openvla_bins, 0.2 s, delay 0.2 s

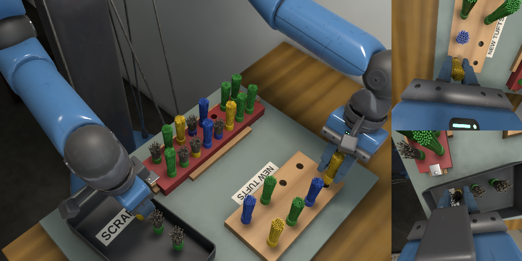R -105 134 746, 17 47 87, 70 56 -44, 33. L 264 76 769, -17 74 65, -71 -55 44, 25. Base. Camera 1549, 0 -62 -78

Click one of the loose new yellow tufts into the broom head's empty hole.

129 115 115 128 128 128 90 120 107 112 128 128 128 1 128 128 128
